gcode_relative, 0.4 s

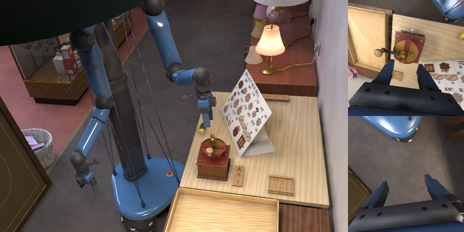R 132 -449 701, 0 0 -100, 98 22 0, 94. L 592 23 1088, 21 -9 -97, -49 85 -18, 60. Base. Camera 1433 -910 2111, -60 52 -61, 71 70 -10

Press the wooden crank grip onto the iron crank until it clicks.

T2 G91 G1 X-62.7 Y24.1 Z12.4 A-6.1 B-16.6 C0.9 S59.7
